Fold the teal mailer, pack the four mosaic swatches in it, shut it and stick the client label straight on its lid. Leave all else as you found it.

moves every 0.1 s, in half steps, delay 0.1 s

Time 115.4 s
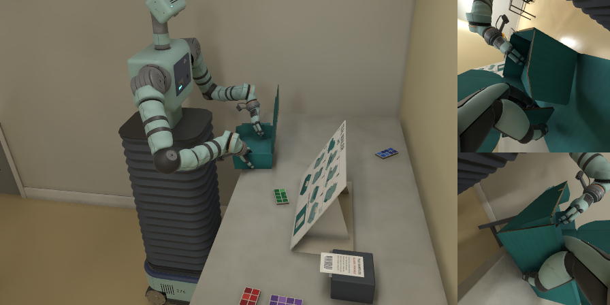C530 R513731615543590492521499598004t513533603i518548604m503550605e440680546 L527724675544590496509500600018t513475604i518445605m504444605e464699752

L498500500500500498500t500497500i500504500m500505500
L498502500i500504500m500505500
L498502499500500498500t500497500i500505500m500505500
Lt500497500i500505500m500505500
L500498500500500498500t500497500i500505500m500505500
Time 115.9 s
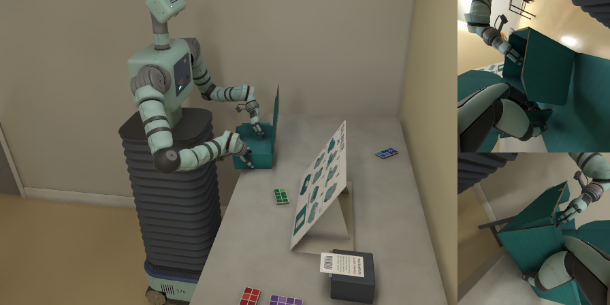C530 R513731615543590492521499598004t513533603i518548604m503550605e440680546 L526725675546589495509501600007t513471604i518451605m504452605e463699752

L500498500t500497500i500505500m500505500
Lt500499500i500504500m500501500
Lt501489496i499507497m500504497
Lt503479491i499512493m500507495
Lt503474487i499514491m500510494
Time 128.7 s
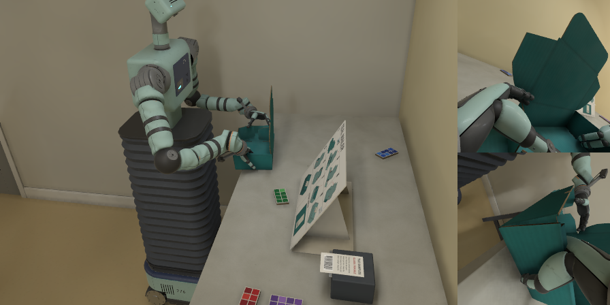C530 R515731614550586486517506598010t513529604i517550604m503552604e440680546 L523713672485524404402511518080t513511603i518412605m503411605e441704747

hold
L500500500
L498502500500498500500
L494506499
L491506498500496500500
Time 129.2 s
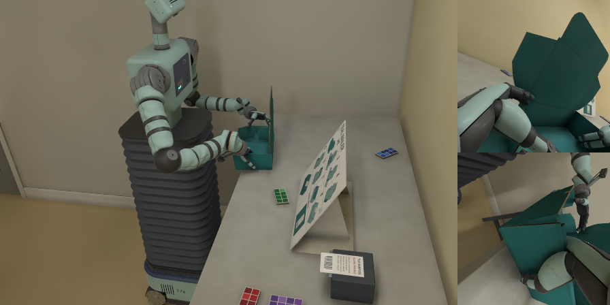C530 R515731614550586486517506598009t513529604i517550604m503552604e440680546 L523713672486524404402511517080t513511603i518412605m503411605e440704746

L494504499t500497501i500502501m500502500
L496504499500498500500t500494501i500504501
L500504498t500486503i499509502m500505500
R503514495501498496500 L501502498t500474503i499518503m500511501
L501502498500500498500t500472501i499519501m500512500
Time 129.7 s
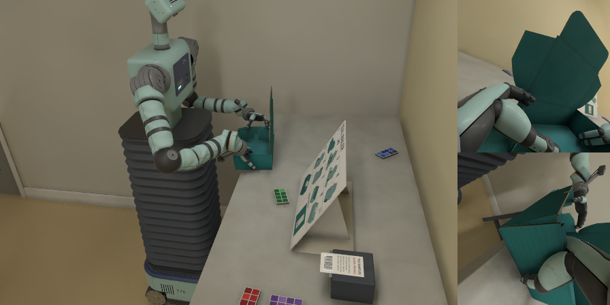C530 R515731614550586486517506598009t513529604i517549604m503552604e440680546 L522715672488524404402511515072t513501606i517419606m503414605e437704745

Li500514500m500509500
L501502498t500493499i500505499
L501502498502500500500t500504498i501503498m500512500
L501502498501500498500t500505498i501504498m500519499
Lt499509499i500497499m499513499
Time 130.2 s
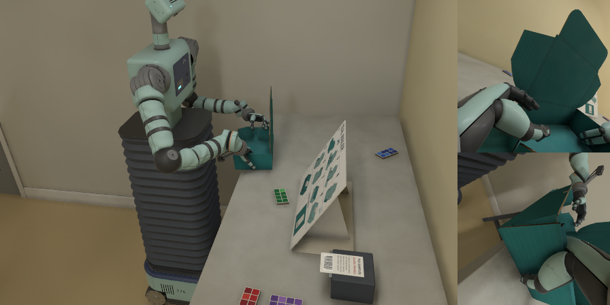C530 R515731614549586486517506598009t513529604i517549604m503552604e441680546 L522716672488525404402513515035t513481605i518437606m504430606e437704744

L501500498500502500500t499512500i500490500m499501500
Lt500514500i500487500m499493500
L501502498m499490500
Lm499489500
Lm499489500
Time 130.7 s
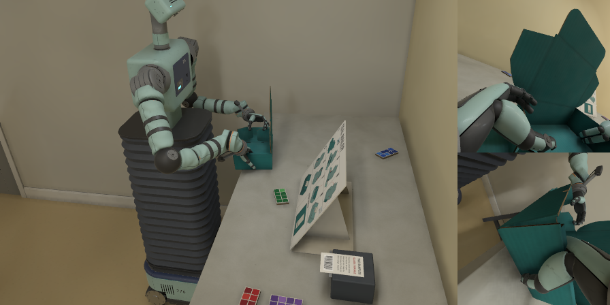C530 R515731614549586486517506598009t513529604i517549604m503552604e441680546 L521716672488524404402514516055t513496605i518425605m504431605e437705744

Lm499491500
hold
hold
Lt499500500
hold
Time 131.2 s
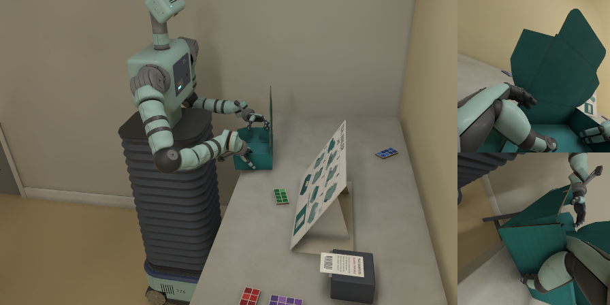C530 R515731614549586486517506598009t513529604i517549604m503552604e441680546 L521716672488524404402513516061t513497605i518425605m504422605e437705744

L501498498m499500500
L501486498500500500500e497500497
L499470496t500498500i500502500
L486466493506502492500t501489500i500507500m500503500
L466474487514506482500t501481499i500513500m501507500
L450482481521510475500t500499500i500502500m501503500
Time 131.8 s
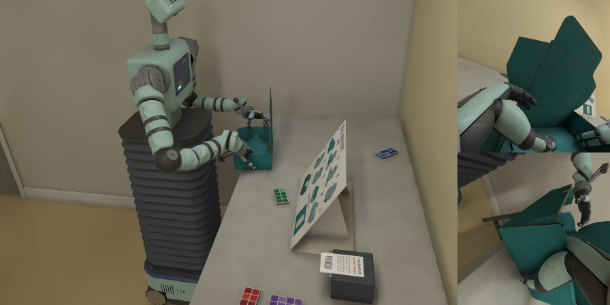C530 R515731614550586487517506598009t513529604i517550604m503552604e441680546 L520711671488527404403516517057t513494605i518427605m503422605e436704745

L442486479526512469500t499500500i500502500m500506500
L437488478527514467500t499500500i500503500m500509500
L437488476527514467500t500496500i500504500m500501500
L436490474525514467500t500501500i500501500m501500500e457492491
L438490473525514467500t500497500i500504500m500505500e456492488
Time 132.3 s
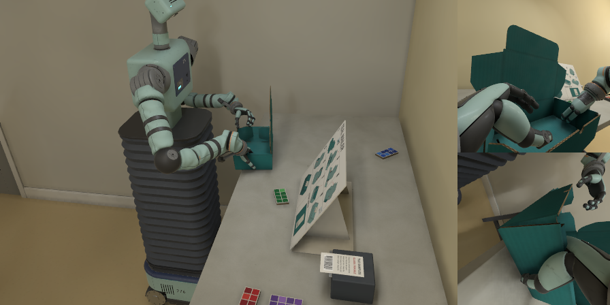C530 R515731614550586487517506598009t513529604i517549604m503552604e441680546 L504709666490552415413537533039t512486605i518435605m503432605e426701747

L449498467526514469500t500496500i500505500m500512500e467496481
L463506457524512472500t500494500i500506500m500512500
L474512449524512472500t500491500i500506500m500511500
L479516445524512472500t500495500i500506500m500505500
L481516445522512472500t500495500i500506500m500506500e510510479
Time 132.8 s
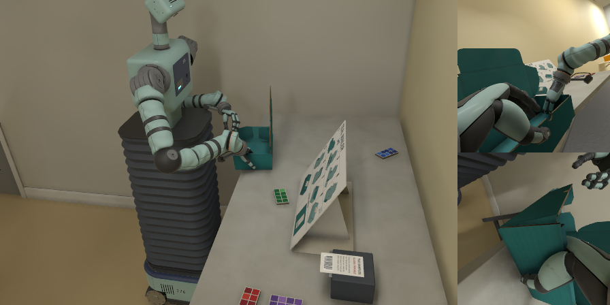C530 R515731614550586487517506598009t513529604i517550604m503552604e441680546 L491710656500573432431550553025t513480605i518442605m504443606e417701740

L481516445524512472500t500496500i500506500m500505500e522510491
L479518445524512472500t500495500i500506500m500506500e524512488
L479518445522512472500t500494500i500506500m500505500e523512484
L484518446521510475500t500494500i500506500m500506500e524512480
L491518451518508479500t500494500i500506500m500506500e526510478
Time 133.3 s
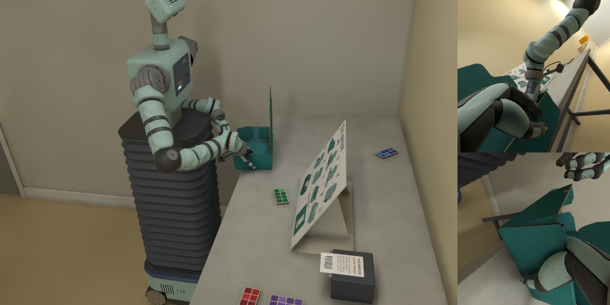C530 R515731614549586487517506598009t513529604i517549604m503552604e441680546 L485716642515584449453552571009t513473605i518451606m504452606e421704734

L501520459509506488500t500494500i500506500e524510478
L512522464503502495500t500494499m500503499e521508477
L517522467t500493498i499506498m500503499
L518522469t501487496i499508497m500505498
L516514480t501495498i500503499m500502499
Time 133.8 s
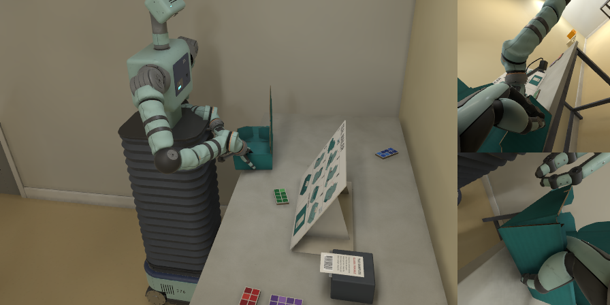C530 R515731614550586487517506598009t513529604i517550604m503552604e441680546 L486722630523586455461550577000t512466605i518458605m504458605e427706727

L513504493t501497499i500502500
L512500497m500499500
L510498500t501495499m500501500
L510498500m500501500
L512498499
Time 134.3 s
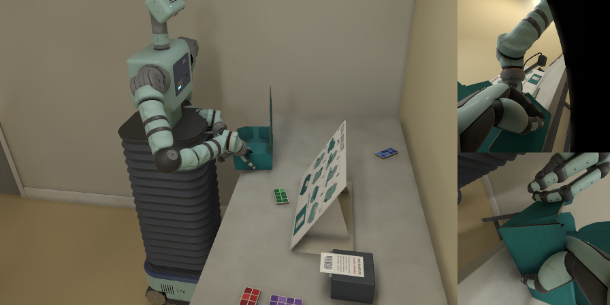C530 R515731614550586487517506598009t513529604i517550604m503552604e441680546 L489725628523587455461550577000t512465605i518458605m503459605e431707725

L512498497t501497498
L510500498
L508500498
Lt501496499
hold
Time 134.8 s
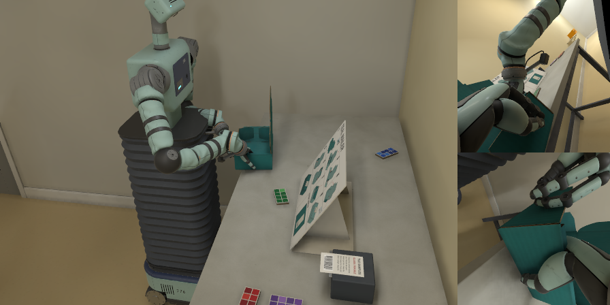C530 R515731614550586487517506598009t513529604i517550604m503552604e441680546 L491724627523586455461550577000t512465604i518458605m503459605e433708725

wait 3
R503518495
R503522495
R503524495
R503526495
hold
hold
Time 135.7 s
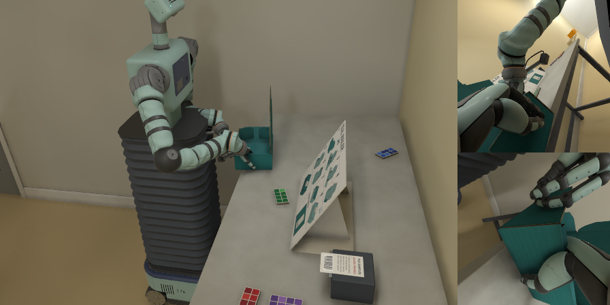C530 R515731614549586487517506598009t512528604i517549604m503552604e441680546 L491724628523586455461550577000t512465604i518458605m503459605e433708725

hold
R503526495
hold
Lt500496499
hold
Rt501505499
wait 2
L493496506
L485490514
Rt501504499 L487468525
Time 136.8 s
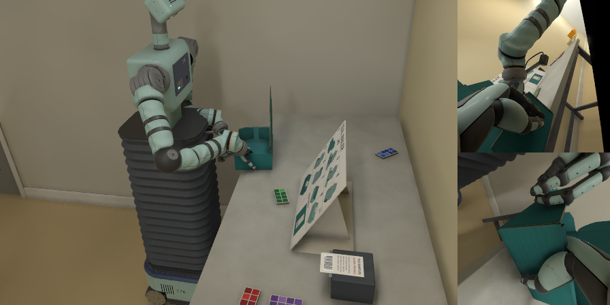C530 R515731614549586487517505598009t512528604i517549604m503552604e441680546 L489724629523586455461550577000t512465604i518458605m503459605e432708725

L498446535502502501500e515498538
L514436536504504501500e557504544
L535440529506506501500e583506530
L566458511515512501500e613504503
L589472494521518503500
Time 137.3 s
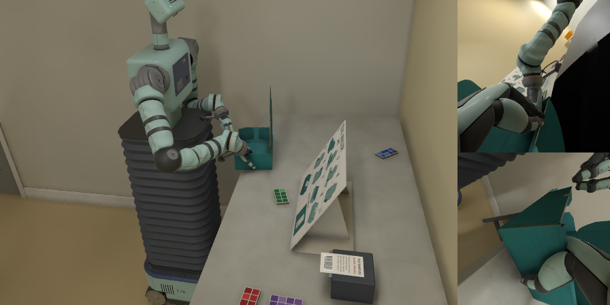C530 R515731614549586487517506598009t512528604i517548604m503552604e441680546 L492710637521588458464547581000t512465604i518458605m503459605e440708734

L599478485523520503500
L600480481523520501500
L589486467521518501500
L574492448521518501500
L557500427519516502500
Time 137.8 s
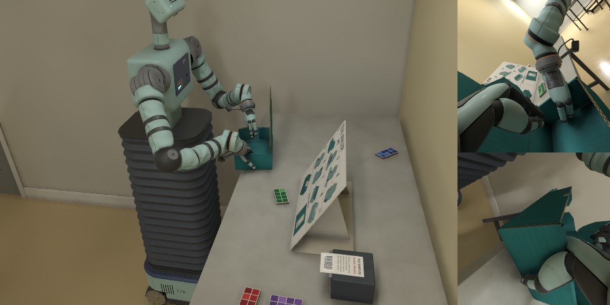C530 R515731614549586487517506598009t512528604i517548604m503552604e441680546 L517706632513596475480528594000t512465604i518458605m503459605e479701727

L538508415513512501500e573454432
L517514424506506501500e560456455
L503520444502502500500e539466475
L499524469e521482491
L498524490e507494504
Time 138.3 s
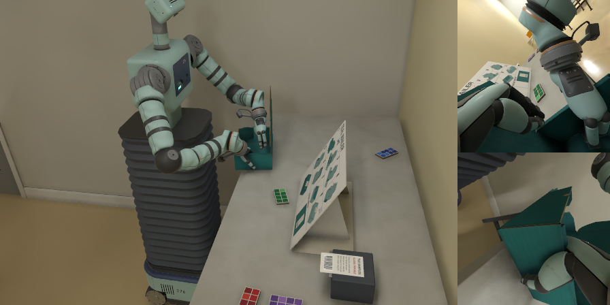C530 R515731614549586487517505598009t512528604i517549604m503552604e441680546 L524709614511598483488519597000t512465604i518458605m503459605e498689712

L500516498
hold
hold
hold
L502504500
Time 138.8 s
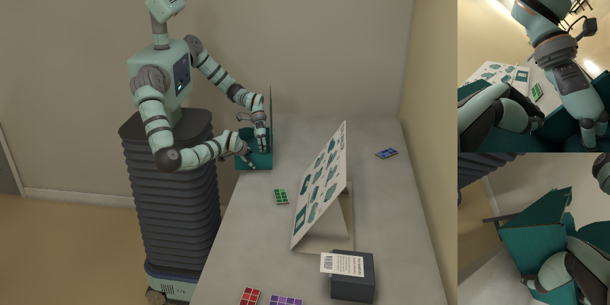C530 R515731614549586487517505598009t512528604i517548604m503552604e441680546 L523712614511598482487519597000t512465604i518458605m503459605e499688713

L502512500
L502520500
L502522500
L502526500i500504499m500501500
Lt501493498i500506498m500502500
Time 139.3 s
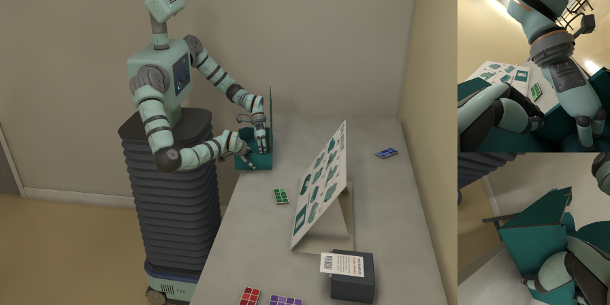C530 R515731614549586487517506598009t512528604i517548604m503552604e441680546 L523714614511598481488520597000t512465604i518457606m503461604e498689713

hold
L502526500
Li498506497
hold
hold
L504528501i499507498
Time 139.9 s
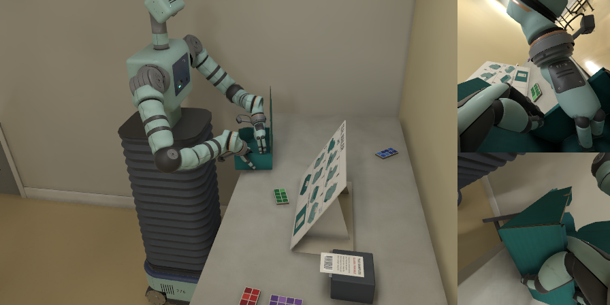C530 R515731614549586487517506598009t512528604i517548604m503552604e441680546 L523714614511597481488521597000t512465604i518457605m503463604e498689713

Lt501492497
Lt501491497i499508497
Lt501493498i500507498
hold
hold
Li499506498
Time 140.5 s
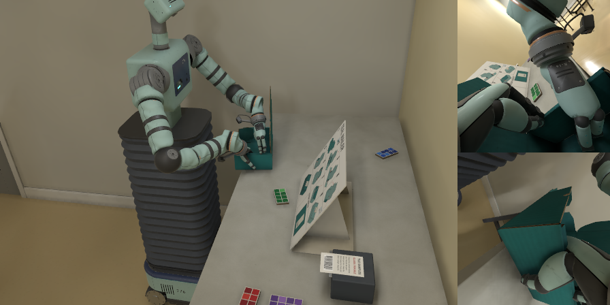C530 R515731614549586487517506598009t512528604i517548604m503552604e441680546 L523714614511597480488521597000t512465605i518459605m504463604e498689713

hold
Rt502511497i500497500m500498500
Rt503519493i500491497m500495499
Rt504525488i500487494m501493497
hold
Rt504524489i500489495
hold
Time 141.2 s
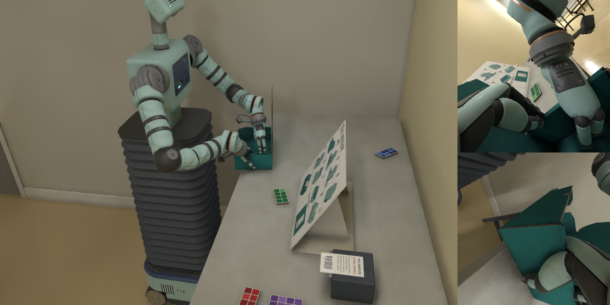C530 R515731614549586487517506598004t512530603i517546603m504548603e441680546 L523714614511597480487521597000t512465605i518458605m503462604e498689713

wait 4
R503520495 L504516501
R501516496 L502506501
R501512496 L501496506t501491497i499508497m500501500
R499508496 L497484515
L487476542t501495498i499505498m500500499
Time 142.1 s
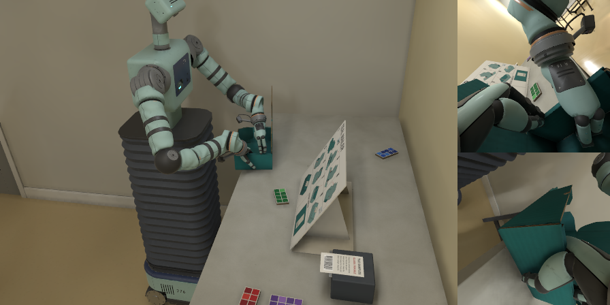C530 R515731614549586486517506598004t512531603i518547603m504548603e441680546 L523714614511598482487520597000t512464605i518458605m503461605e499689714

R500508498 L477474569t501498499i499501499m500498499
R500508498499500494500 L473474586t501505500i499492500m500494499
R498508499 L473476597500502502500t501500500i500494502m500496501
R496508499501502496500 L486482600499506504500t501505500i500493500m500492501
R495508497501506496500 L501486600499510506500t500502500i500498500m500496501e486476598
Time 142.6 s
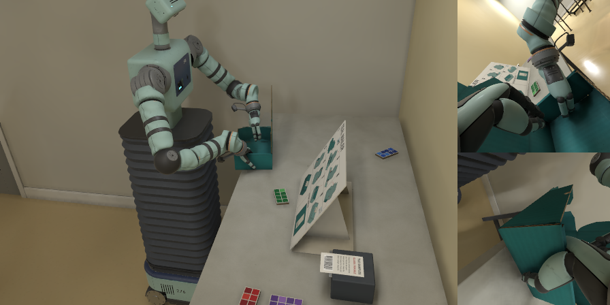C530 R515731614550585486518506598004t512531603i518547603m504549603e440680546 L518707633511598482488520597000t512467605i518455606m503456604e497689732

R492508500499510496500 L511490602499512506500t500507500i500494499m500492500e485468596
R490508500499510496500 L516490603497514507500t500502500i500498500m500498500e483458596
R488508501501510496500 L516490603497514507500t500506500i500494500m500494500e479454589
R490508500499510496500 L516492603497514507500t500502500i500498500m500499500e474454582
R490508500499510496500 L516496605495512505500t500507500i500493500m500493500e464460574
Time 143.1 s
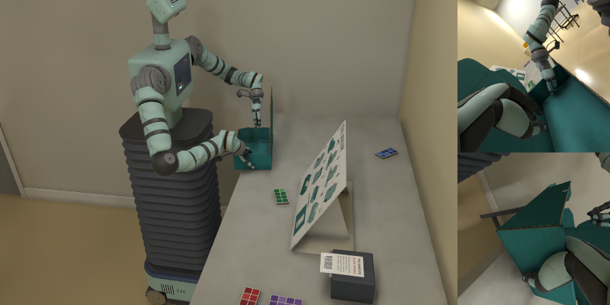C530 R514731613549586483525505597004t512531603i518547603m504549603e436683548 L521704662504598479497522598010t512472605i518449606m503449605e492680759

R492508500499510496500 L514498606491508504500t500502500i500498500m500499500e448470567
L508506607481500504500t500506500i500494500m500494500
L504514606472492502500t500501500i500499500m500499500
L502520608469488499500t500507500i500494500m500493500
L501520602471488498500i500495500
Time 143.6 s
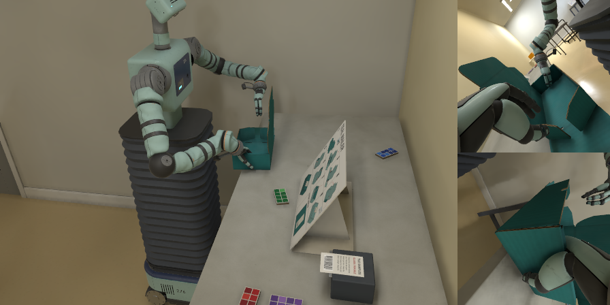C530 R513731614548586481531504595004t511531603i518547603m504550603e434685549 L524705690500593464500536593023t512478605i518443606m503443605e474673777

L500512562484492500500
L501502520
R498508499 L500500502500500500500
hold
hold
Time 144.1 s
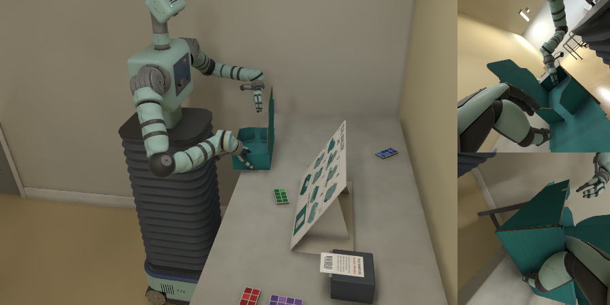C530 R513731614548586481531504595004t511531603i518547603m504549603e434686549 L524708704503587452495548587033t512484605i518438606m503437605e462675780

hold
hold
L498496499
L496496499
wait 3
Rt506522490m500494498 L496502493505476511500t501503500i500497500m500498500
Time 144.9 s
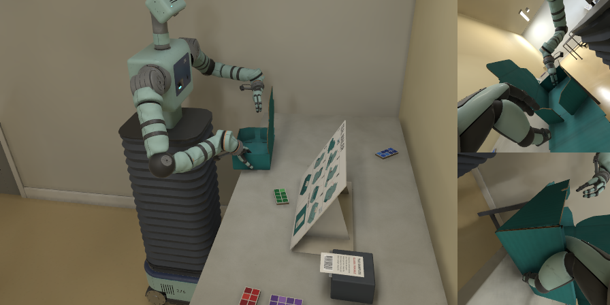C530 R513731614548586481531504595004t511531603i518547603m504549603e434686549 L524708704503588452495548587033t512484605i518438606m503437605e461675781

L494508485509452522500t501502500i500498500
L494510481512444524500t500504500i500496500m500496500e480478519
L494508481512442524500t500502500i500499500m500498500e490472519
L491508479512442524500t500505500i500495500m500495500e494488510
L491506478511444522500t500502500i500498500m500498500e482530486
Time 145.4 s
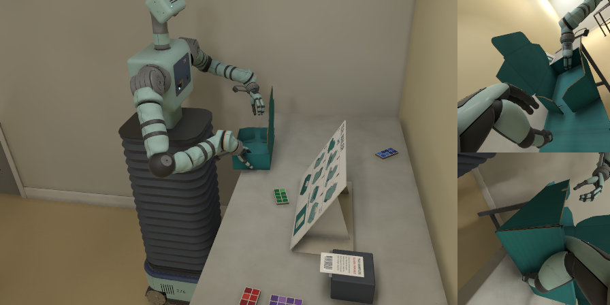C530 R513731614548586481531504595004t512531603i518547603m504549604e434686549 L523711701504592461453536580040t513487605i518434606m503434605e458670784

L493506479509444522500t500505500i500494500m500495500e473566461
Rt504522489m499495498 L496508482512442524500t500502500i500498500m500498500
L496508482512440524500t500506500i500495500m500495500
L497508480511442522500t500503500i500498500m500498500
L499516476510452518500t500505500i500495500m500495500
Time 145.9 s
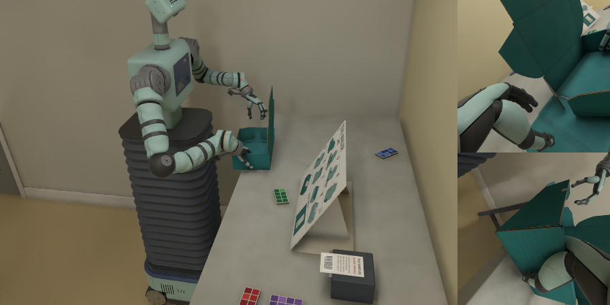C530 R513731614548586481531504595004t512531603i518547603m503549604e434686549 L521714696500596472411513545050t513492605i518429606m503429605e453685774

L500524471509466514500
L502534465506482509500
L503542460503494503500t500502500m500498500
L499536453
L496524448t500503500i500498500m500498500
